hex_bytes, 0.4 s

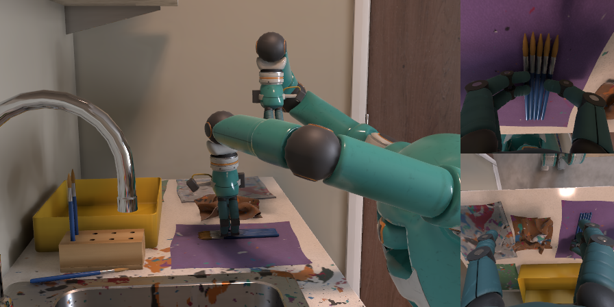R 100 236 1387, 1 100 0, 11 0 -99, 126, tips 0 -75 146, 12 74 147, -12 74 147. L -8 401 1197, 4 100 6, -11 -5 99, 19, tips 0 18 130, 12 -18 131, -12 -17 131. Base. Camera 412, 0 18 98, 100 1 0

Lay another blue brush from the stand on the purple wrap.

8008008008008008000008008008008008008008008008008197FC6F6800800800D99800800800800800800800800800800800800
